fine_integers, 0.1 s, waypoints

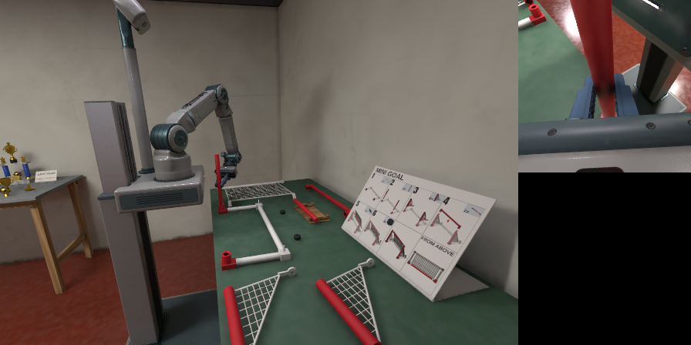R 241 166 156, -45 -76 -48, -86 51 0, 20. Base. Camera 223 -984 492, 19 95 -24, 98 -20 -4
24119,16637,15554,10530,-18536,6291,2034,0,0,0

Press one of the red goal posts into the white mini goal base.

24144,16559,15161,10531,-18518,6283,130,80,1,8
